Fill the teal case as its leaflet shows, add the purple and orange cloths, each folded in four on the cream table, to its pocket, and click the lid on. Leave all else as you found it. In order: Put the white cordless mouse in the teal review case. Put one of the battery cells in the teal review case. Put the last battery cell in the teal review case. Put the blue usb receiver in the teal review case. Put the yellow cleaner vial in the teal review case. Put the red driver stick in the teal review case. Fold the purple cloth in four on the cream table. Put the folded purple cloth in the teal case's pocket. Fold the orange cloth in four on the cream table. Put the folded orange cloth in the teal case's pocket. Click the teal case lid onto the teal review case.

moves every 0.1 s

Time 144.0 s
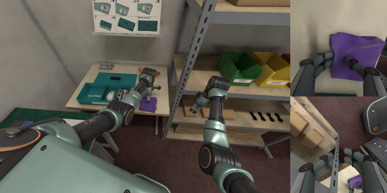C550 R574649350491599512431502427026t500478645i512521647m488521646e557609268 L503668384500600500494500400026t500522644i512479647m488478646e470603312 E522550

L499502494t500497501i500505500m500504500
L500503494t500496501i500505500m500504501
L500503494t500496500i500506499m500504500
L499503494t500496500i500506499m500505500
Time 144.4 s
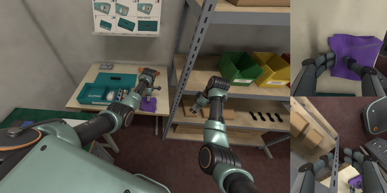C550 R574649350491599512431502427026t500478645i512521647m488521646e557609268 L503668383500600500494500400020t500519645i512482647m488481647e470605311 E522550

L499503495t500496500i500506499m500506499
L500503495t500496501i500505500m500506500
Li500505500m500505500
Lt500496501i500505500m500505500
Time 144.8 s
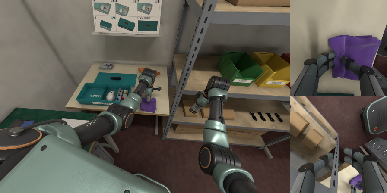C550 R574649350491599512431502427026t500478645i512521647m488521646e557609268 L503668382500600500494500400010t500514645i512486647m488486647e470606310 E522550

Lt500501500i500506499m500507499
Li500507499m500507499
Li500507499m500507499
Li500508499m500507499
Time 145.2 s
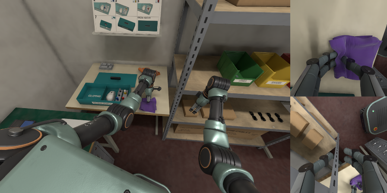C550 R574649350491599512431502427026t500478645i512521647m488521646e557609268 L503668382500600500494500400008t500516645i512490648m488491648e470606310 E522550

Li500508499m500503499
Li500504499m500503499
Lt500493498i500508496m500508497
Lt500487495i500513494m500513495
Lt500483493i500516492m500516493
hold
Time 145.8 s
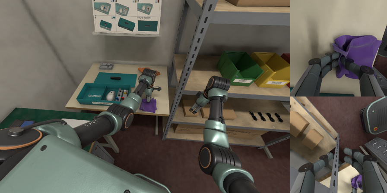C550 R574649350491599512431502427026t500478645i512521647m488521646e557609268 L503668382500600500494500400000t500512644i512495646m488495646e470606310 E522550

Li500511495
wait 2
L499493495
L499483493
L499474492
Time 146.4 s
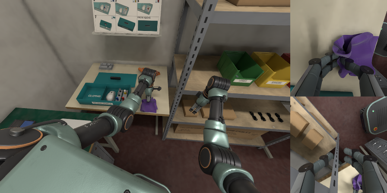C550 R574649350491599512431502427026t500478645i512521647m488521646e557609268 L503666381500600500494500400000t500511644i512495646m488496646e469607308 E522550

L499470491502500500500
L498468489504500500500
L496468487506500500500
L494468485510500499500
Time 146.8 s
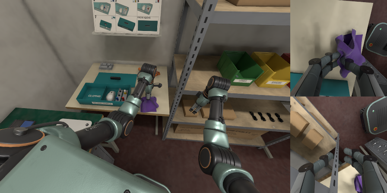C550 R574649349491599512431502427026t500478645i512521647m488521646e557609268 L502655377501600504494504400000t500511644i512495646m488496646e469612303 E522550

L492467482513501498500
L489466479514500496500
L487466479514500494500
L487471482511500494500
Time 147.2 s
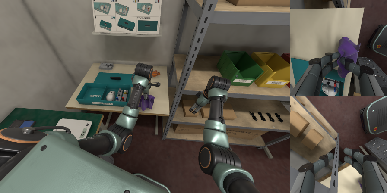C550 R574649350491599512431502427026t500478645i512521647m488521646e557609268 L498639370506597524494524403000t500511644i512495646m488496646e468620290 E522550

L489479487507501495500
L494489493
L498496497
hold
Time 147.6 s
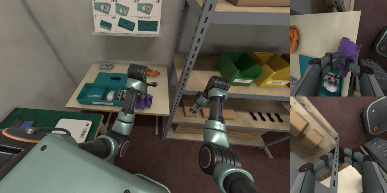C550 R574649350491599512431502427026t500478645i512521647m488521646e557609268 L495634366511595530495531405000t500511644i512495646m488496646e466623287 E522550

hold
hold
hold
hold
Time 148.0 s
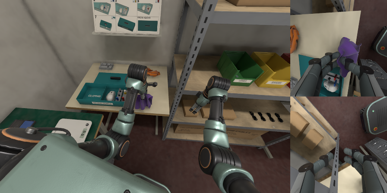C550 R574649350491599512431502427026t500478645i512521647m488521646e557609268 L495634366511595530495531405000t500511644i512495646m488496646e466623287 E522550

hold
hold
hold
hold
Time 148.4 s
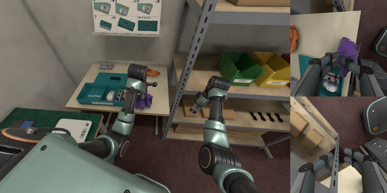C550 R574649350491599512431502427026t500478645i512521647m488521646e557609268 L495634366511595530495530405000t500511644i512495646m488496646e466623287 E522550

hold
hold
hold
hold
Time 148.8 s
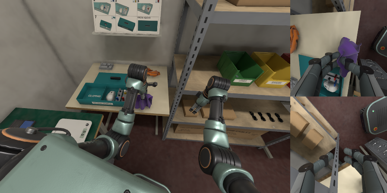C550 R574649350491599512431502427026t500478645i512521647m488521646e557609268 L495634366511595530495530405000t500511644i512495646m488496646e466623287 E522550

hold
hold
hold
hold
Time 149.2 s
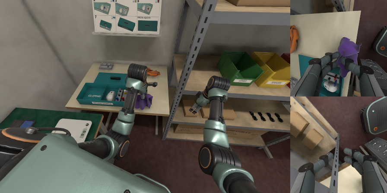C550 R574649350491599512431502427026t500478645i512521647m488521646e557609268 L495634366511595530495530405000t500511644i512495646m488496646e466623287 E522550

hold
L489496495503500500500
L476492490506500499500
L461491485509499499500
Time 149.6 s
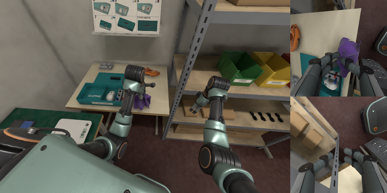C550 R574649350491599512431502427026t500478645i512521647m488521646e557609268 L491633365511594533495534406000t500511644i512495646m488496646e461625285 E522550

L452490483510499499500
L449491483507500500500
L453491486
L457493489499501500500
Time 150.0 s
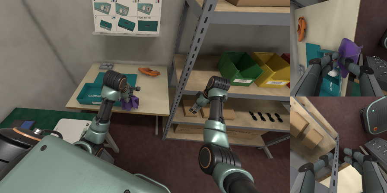C550 R574649350491599512431502427026t500478645i512521647m488521646e558609268 L472629359512590543496543410000t500511644i512495646m488496646e433627282 E522550

L460494492496500501500
L462495494494500501500
L458496497492500504500
L451499500491499507500
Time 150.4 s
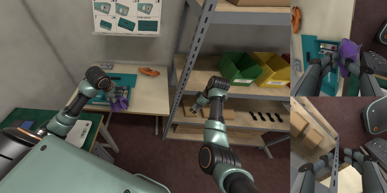C550 R574649350491599512431502427026t500478645i512521647m488521646e558609268 L455628357509593536494536407000t500511644i512495646m488496646e398611288 E522550

L451500503492499507500
L453500503493500506500
L455500503492500505500
L452500504488499508500
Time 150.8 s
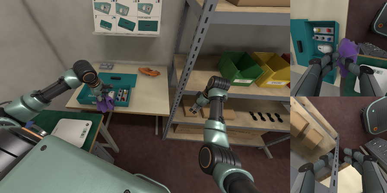C550 R574649350491599512431502427026t500478645i512521647m488521646e558609268 L438628358501596527493527404000t500511644i512495646m488496646e377582290 E522550

L449500505485499510500
L447500505484499510500
L445502505485499509500
L446505504487500505500
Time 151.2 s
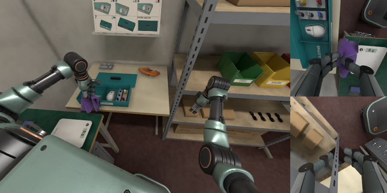C550 R574649350491599512431502427026t500478645i512521647m488521646e558609268 L416629360489599506492505400000t500511644i512495646m488496646e376579292 E522550

L451512506490500500500
L463523510498500496500
L477531516505500493500
L488528525509500492500
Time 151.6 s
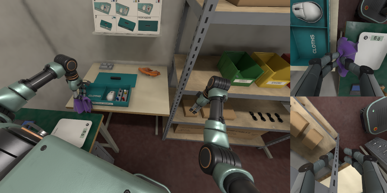C550 R575649350491599512431502427026t500478645i512521647m488521646e558609268 L397638366492600498492497400000t500511644i512495646m488496646e375577291 E522550

L495521533510500492500
L500515538507500495500
L503512538504500498500
L505513537
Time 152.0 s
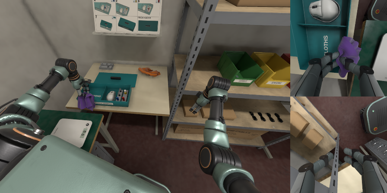C550 R575649350491599512431503427026t500478645i512521647m488521646e558609268 L396646381501600507493507401000t500511644i512495646m488496646e387591297 E522550

L505513535501500500500
L504514531
L504515528
L503516524503500501500
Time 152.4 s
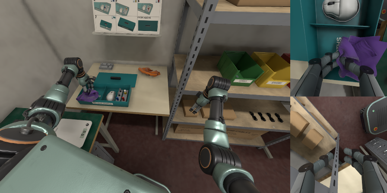C550 R575649350491599512431503427026t500478645i512521647m488521646e558609268 L397653393502600507492507401000t500511644i512495646m488496646e403596310 E522550

L503516519505500501500
L501515514506500501500
L501512510506500500500
hold
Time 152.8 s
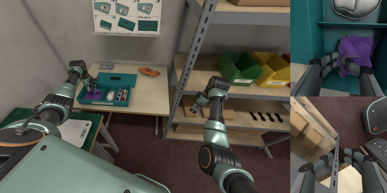C550 R574649349491599512431503427026t500478645i512521647m488521646e558609268 L398660402502599514492514401000t500511644i512495646m488496646e409595315 E522550

L501500500
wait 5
L501498498
hold
hold
L501498499
